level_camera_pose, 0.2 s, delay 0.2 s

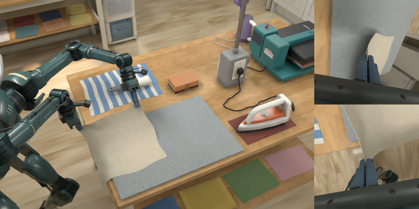R -352 1015 919, 16 97 16, 41 8 -91, 2. L -111 1017 1052, 26 81 -53, 33 -59 -74, 2. Camera 1129, -1 69 72, 100 2 0
R412754480516597516541508409002 L472754513526581447533441426002

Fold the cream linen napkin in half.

R410756484514597519540512409001 L470757517524582448534443425001
